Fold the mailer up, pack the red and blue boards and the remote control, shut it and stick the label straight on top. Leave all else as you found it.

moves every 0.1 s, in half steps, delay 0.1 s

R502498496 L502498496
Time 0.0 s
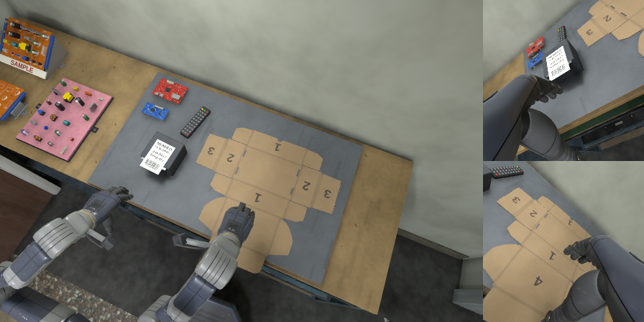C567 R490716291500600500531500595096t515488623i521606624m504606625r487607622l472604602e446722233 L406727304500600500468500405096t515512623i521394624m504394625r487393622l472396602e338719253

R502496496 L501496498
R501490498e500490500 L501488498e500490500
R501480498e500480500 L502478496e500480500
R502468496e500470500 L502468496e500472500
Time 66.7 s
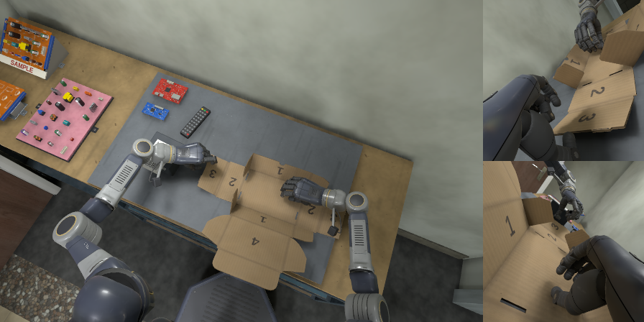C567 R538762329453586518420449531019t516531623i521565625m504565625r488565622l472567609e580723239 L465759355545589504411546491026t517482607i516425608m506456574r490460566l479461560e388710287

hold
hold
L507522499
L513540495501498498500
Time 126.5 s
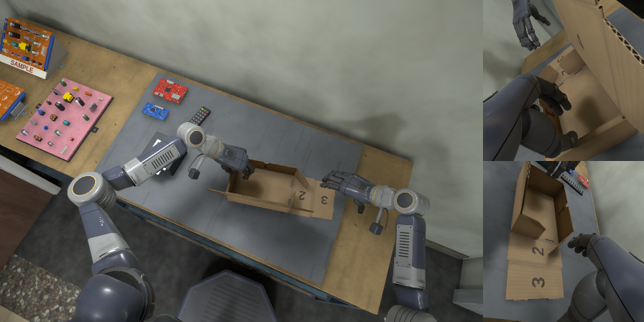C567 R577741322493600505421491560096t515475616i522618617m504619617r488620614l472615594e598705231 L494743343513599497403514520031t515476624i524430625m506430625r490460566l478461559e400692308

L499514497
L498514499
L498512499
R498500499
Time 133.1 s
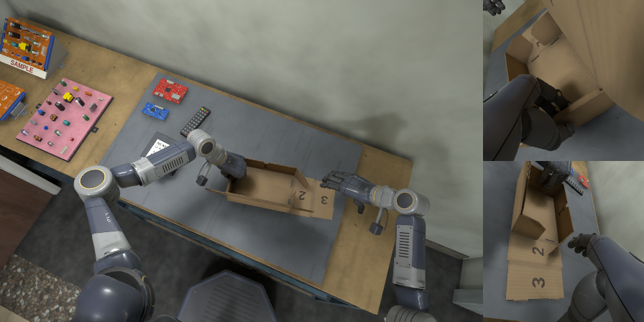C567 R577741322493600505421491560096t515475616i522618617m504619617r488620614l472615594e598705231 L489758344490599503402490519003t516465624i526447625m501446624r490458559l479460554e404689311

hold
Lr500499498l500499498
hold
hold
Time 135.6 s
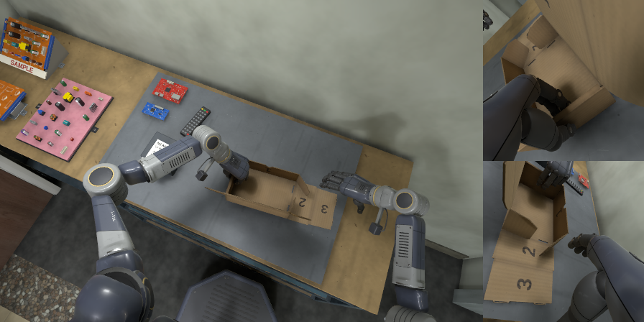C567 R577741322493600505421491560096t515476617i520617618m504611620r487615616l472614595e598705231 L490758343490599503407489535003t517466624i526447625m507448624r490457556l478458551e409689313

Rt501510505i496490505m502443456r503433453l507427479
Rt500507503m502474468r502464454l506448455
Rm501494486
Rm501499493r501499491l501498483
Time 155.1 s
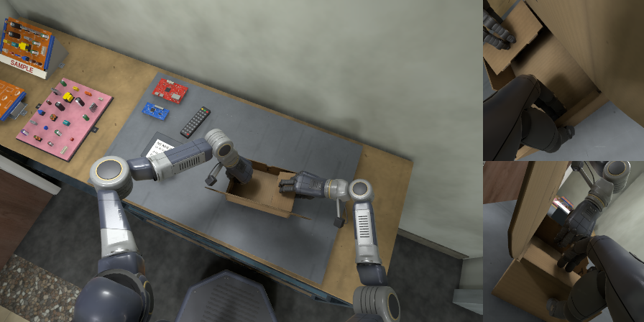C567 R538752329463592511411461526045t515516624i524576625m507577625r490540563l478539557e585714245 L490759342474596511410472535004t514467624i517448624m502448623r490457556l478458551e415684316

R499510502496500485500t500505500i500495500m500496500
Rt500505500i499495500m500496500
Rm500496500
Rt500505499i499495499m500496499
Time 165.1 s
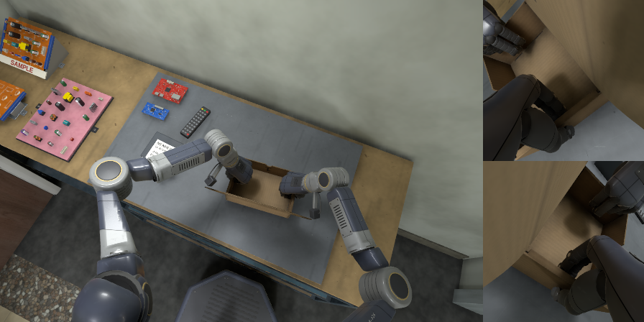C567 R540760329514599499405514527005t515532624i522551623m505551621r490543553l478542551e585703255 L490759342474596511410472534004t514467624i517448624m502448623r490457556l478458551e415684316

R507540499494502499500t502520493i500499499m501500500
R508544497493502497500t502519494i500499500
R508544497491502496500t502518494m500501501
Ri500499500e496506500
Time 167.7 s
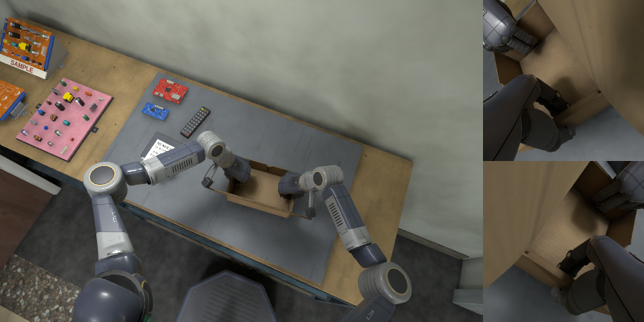C567 R540761329521598497406521526006t515531624i523552623m506553622r490542550l478542551e585701257 L491760343483598508406481528004t515467625i523448624m506448623r490457554l478458551e411688314

hold
hold
L504502502500500500500
hold
hold
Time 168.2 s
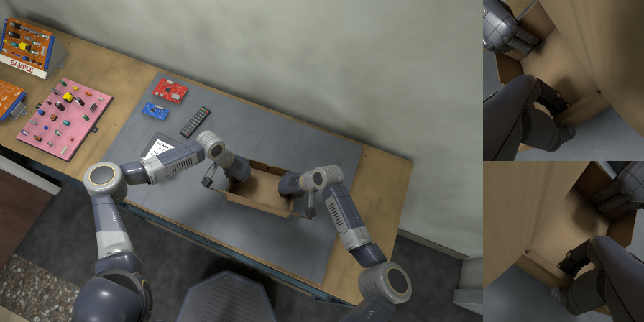C567 R540761329521598497406521526006t515531624i523552623m506553622r490542550l478542551e585701256 L491760343483598509406481528005t515467625i523448624m506448623r490456555l478458551e411687314

hold
L504502502500500500500
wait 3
R507528495494504499500 Lt501484495
R506520496492504494500t502525490i499495497m500496498r499501506 Lt500493498i500502499m500502499r500500501
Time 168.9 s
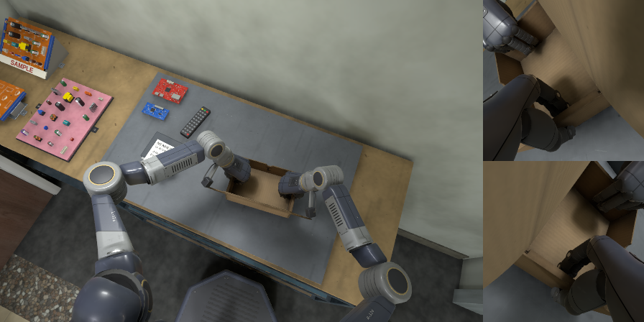C567 R541761329523597497406523527006t515532624i523552623m506553622r490542550l478542551e585701257 L491760343483598509406481528005t515467625i523448624m506448623r490457555l478458551e411687314

R504514495490502493500t504533485i498491495m500492495 Lt500501500i500499500m500499500r500500501
R503506495493502492500t504533485i498490495 L500502500t500502500i500498500m500498500r500500501
Rt504534485i498488495m499490495 L493510497496498500500t500502499i500496500m500496500r499500500
Rm499488495 L487518494492498498500t500503499i500495500m500495500r499500500
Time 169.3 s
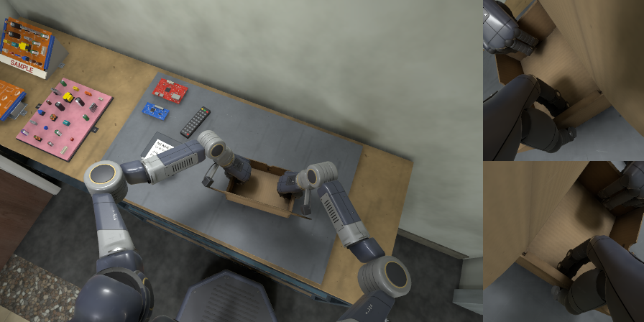C567 R541761329529595493408530527005t516534623i523553623m506554622r490543555l478542551e584699259 L491761344483598508406482528010t515471625i523446624m506446623r490456554l478458551e410688314

L485512495t500508500i500487501m500488502r500501502l501502502
R503506495i497487494m499488494 L484504497496498500500t501517499i500480501m500480502r500503508l500501502
R503506495 L486496497496498498500t501522500i500475501m500475502r501503509l500501504
L486492497495498496500t500514500i501481500m500480501r500503513l500501503
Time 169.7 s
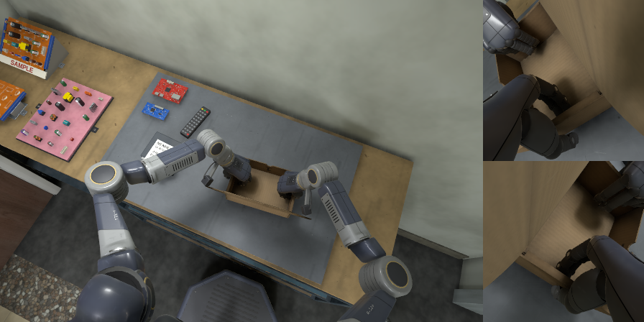C567 R541761329528596493408529527005t516534624i524553624m508554623r489544555l478542551e584699259 L491759343484599506406483528045t515486624i523425626m506426625r490458557l478459553e410688314

L488492497r500501510l501502506
Rm497487493 L490492497497498496500r500500509
Lr500500509
L495500497499500497500r500501508l501500502
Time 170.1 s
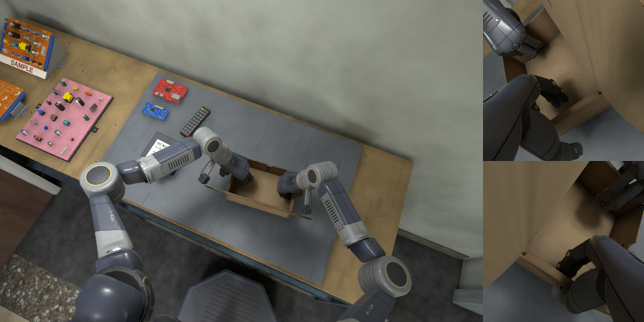C567 R541761329528596493408529527005t515534624i523553623m503554623r489544555l478542551e584699259 L489757343486599504405485528063t515493624i524415625m506415626r490459567l478461559e408688313

L495488497497500492500
L495472497494500486500e484502492
L496456498493500483500r500501502
L498442499496500485500r500501497
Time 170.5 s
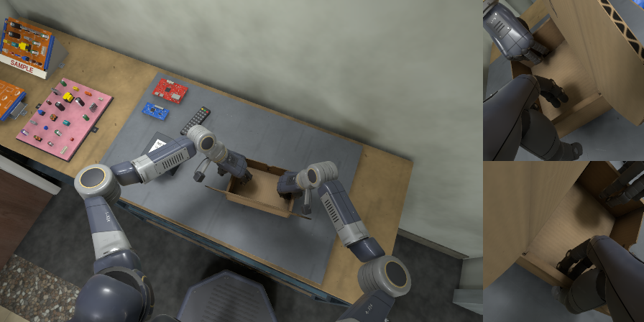C567 R541761329528596493408529526005t515534624i523553623m502554623r489544555l478542551e584699259 L489751343495600501404495528063t515492624i524415625m506415626r490460574l479461560e404688311

R502506496498502499500 L502430496497500492500r500500496
L507420495499502497500r500500494e500460509
L520416490500506504500r500500498e515448516
L533416483503510508500r500500498e528446520
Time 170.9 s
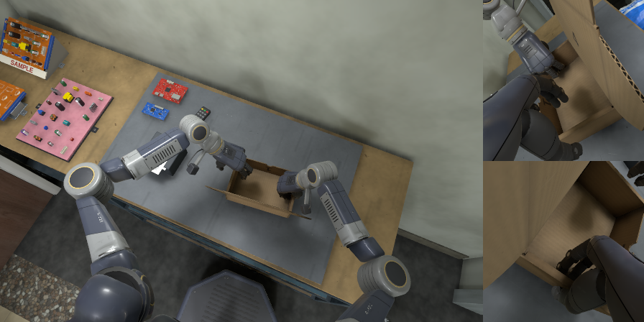C567 R541761329528596492408529526005t515534624i523553623m502554623r489544555l478542551e583699259 L491734342498600501405498530063t515493624i524415625m506415626r490461568l479461560e403680312

L530424470504510511500r500500498e525448517
Rt503533484m503487492 L522436459502508510500e517454511
Re498502504 L509458458e504470502
L495478460502502501500r500499499e489482495
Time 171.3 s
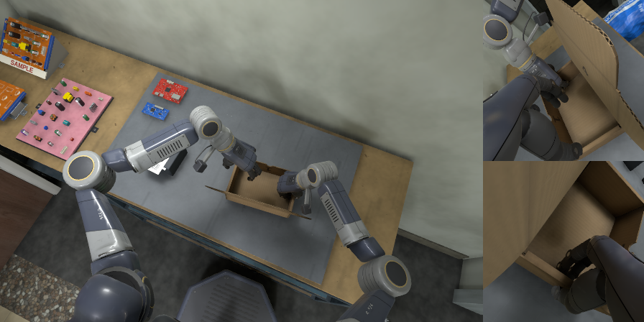C567 R541761329528596493408529527005t516534624i523553623m507554622r490544555l478542551e583698259 L495720335492600503407491536063t515492624i524415625m506415626r490461567l479461560e406670314

Rm498488494 L483490447
L481494433
L479504423e463502480
Re497504501 L480514422e465500481
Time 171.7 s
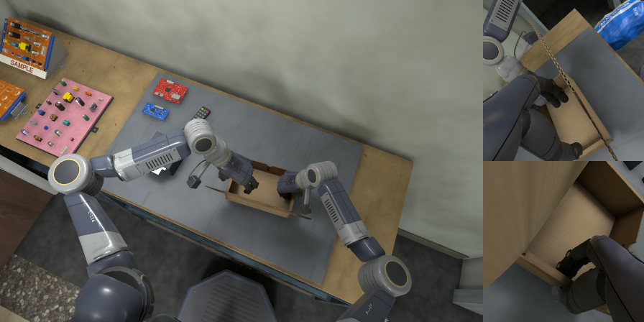C567 R541761329528596492408529527005t515534624i523553623m506554623r489544555l478542551e584698259 L492719324492600504407491536063t515492624i524415625m506415626r490460566l479461560e401669311

L484522432e471502482
L486526447
L489530455
L487536454i501499500
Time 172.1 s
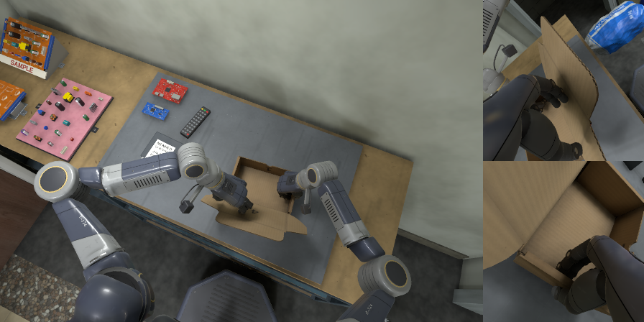C567 R541761329528596492408529527005t515534624i523553623m505553623r489544556l478542551e583698259 L488725309492600504407491536062t515492624i523416625m506415626r490460566l479461560e393670306

L489540459
L491542464i501498500e495516493
L492546470e492514494
L494548475e494522495
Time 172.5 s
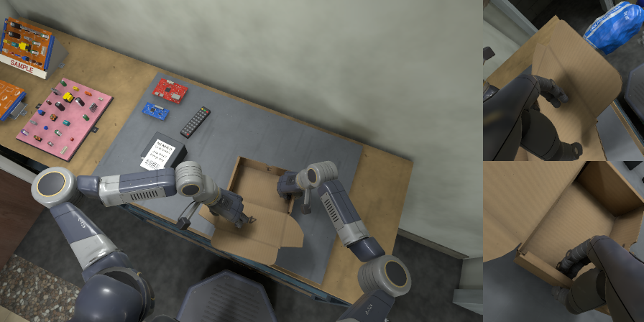C567 R541761329528596492408529527005t515534624i523553623m505553623r489544556l478542551e583698259 L485734302492600503407491536063t515492624i523415625m506415626r490460566l479461560e390674304

L494552479e497524496
L496558485e503524499
L499558488
Rt504533485m500488493 L500546491i501499501
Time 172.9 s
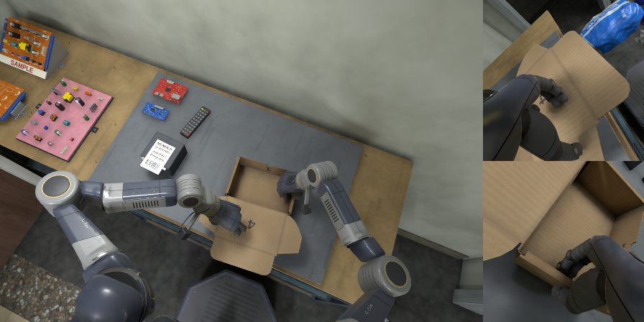C567 R541761329528596492408529527005t515534624i523553623m505553623r489544556l478542551e583699259 L484747298492600503407491536063t515492624i524414625m506415625r490460566l479461560e390680303

L501502498i500500501
L502454510i500501500m501499500
L506426519
L508416529e506458510
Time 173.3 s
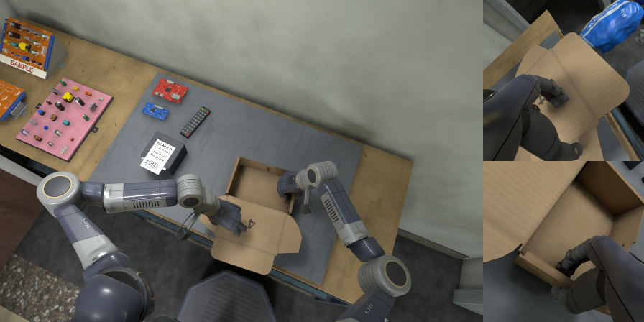C567 R541761329528596493408529527005t516533624i523553623m509554623r489544556l478542551e584699259 L485740300492600504407491536063t515492624i524414626m507414625r490460566l479461560e390677303

L510416543500498500500i499501500e510458512
L507422554499494497500e507470508
L490438557499484493500e486486489
L471454555501472489500e464496469
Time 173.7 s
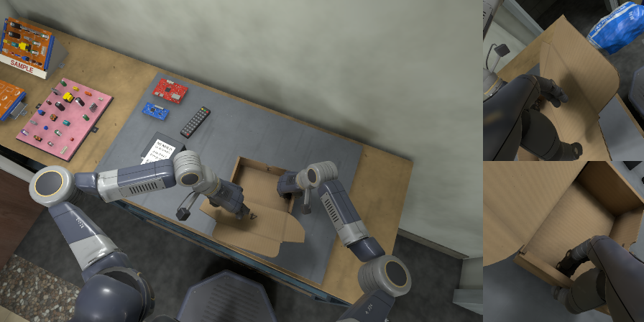C567 R541761329528596493408529527005t516533624i523553623m509554623r489544556l478542551e583698259 L486725310494600503406493533063t515492624i523415626m507414625r490460566l479461560e391671305

L462468546502468487500e456504459
L460478541502468487500e455506456
L461480539502468487500e458510453
L459480538502468487500e465510454
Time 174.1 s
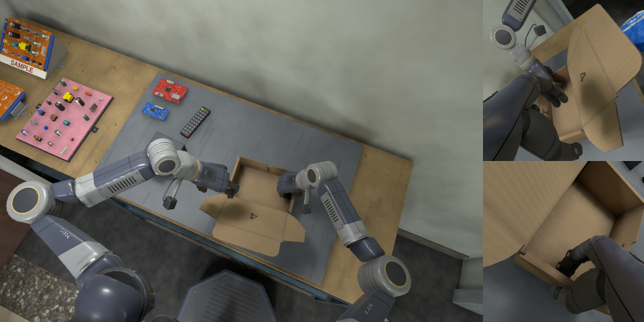C567 R541761329528596492408529527005t516533624i523553623m509554623r489544556l478542551e584699259 L477718322504600503400503506063t515492624i523415626m507414625r490460566l479461560e379672293

Rt504533484i497488495m496487492 L460482536502470487500e468510456
L460482536502470487500e469510454
L460480536502468487500e473510456
L460482536502468487500e476508457
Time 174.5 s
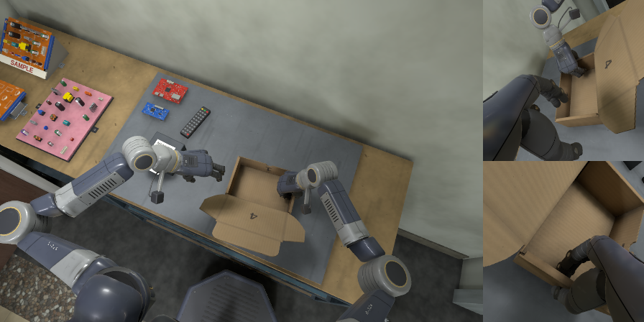C567 R541762329528596492408529527005t516533624i523553624m509554622r489544556l478542551e583698259 L468713331513599506403514482063t515492624i523415626m507414625r490460566l479461560e372674282

R503504495 L460482536502468487500e481510462
L462480537502468487500e485508466
L463482535502470487500e488508470
L467484531501474489500e490500475
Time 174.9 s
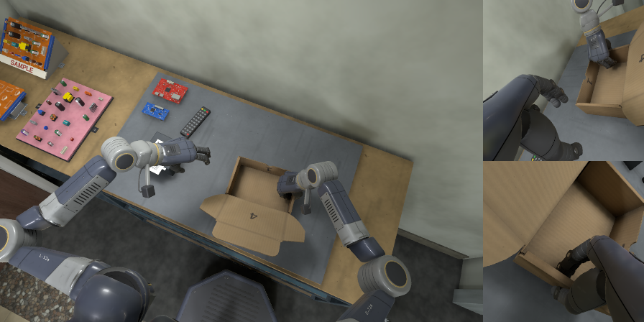C567 R541762329528596492408529527005t516533624i523553624m509554622r489544556l478542551e583698259 L459710339521597511411523460063t515492624i523415626m507414625r490460566l479461560e368676274

Rt505533485m496486492 L481490515501484494500
L496496503
hold
hold
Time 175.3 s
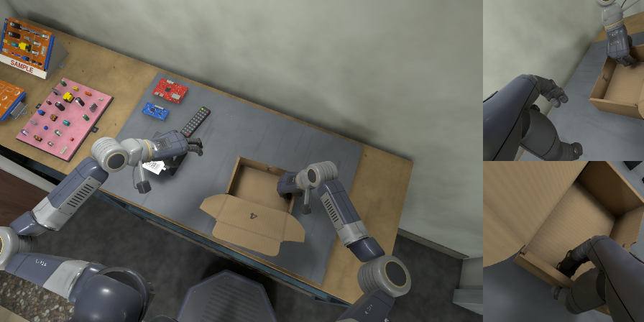C567 R541762329528596492408529527005t516533624i523553624m508554622r489544556l478542551e583698259 L457708342523597513415526453063t515492624i523415626m507414625r490460566l479461560e367676272

hold
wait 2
L504498495
hold
hold
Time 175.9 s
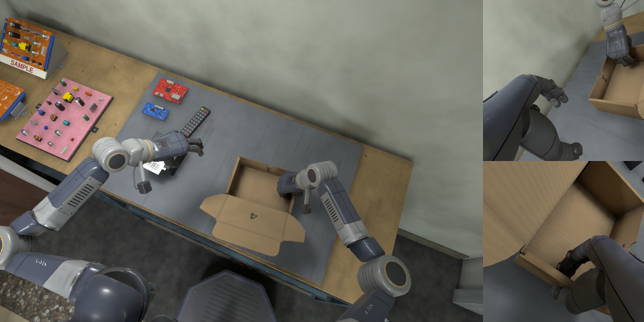C567 R541761329528596492408529527005t516533624i523553624m508554622r489544556l478542551e583698259 L457708342523597512415526454063t515492624i523415626m507414625r490460566l479461560e367676272

hold
R501500498500500500500
Rt506534484i498489495m497485491
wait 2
R501498498m500487492
